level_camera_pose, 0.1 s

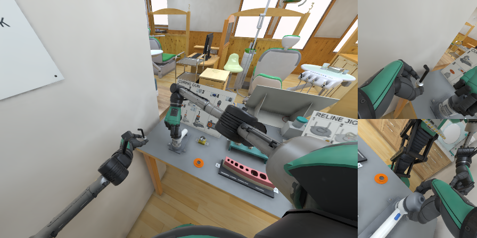R -12 471 441, -1 100 0, -21 0 -98, 48, tips 17 14 125, 25 77 126, 7 76 126, -10 42 56, -22 42 51. L -163 433 359, 50 57 65, 79 1 -62, 9, tips 15 -30 124, 15 -65 125, 7 -45 65, -10 -42 58, -22 -41 53. Base. Head -20 40. Camera 612, 0 65 76, 100 0 0
R497618360499600500479500402048t500500500i500500500m500500500r500500500l500500500 L459608340550557565579501438009t500500500i500500500m500500500r500500500l500500500 B500500500 E500500

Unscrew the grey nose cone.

R497618360500600501469501405050t499498500i500502500m500502500 L459608340550557565579501438000t500493499i501506499
